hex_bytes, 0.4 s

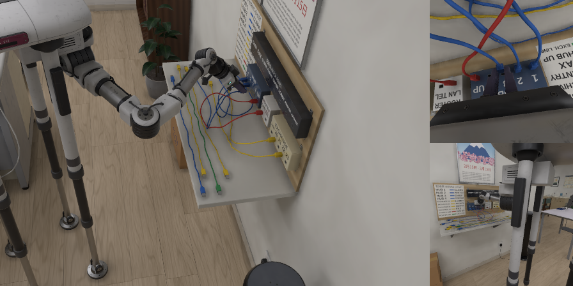R 196 1069 1447, 69 70 17, -23 -1 97, 14. Base. Camera 1988, 6 69 72, 100 -8 0

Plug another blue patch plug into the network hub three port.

79A80E84F800800800FFF800800800
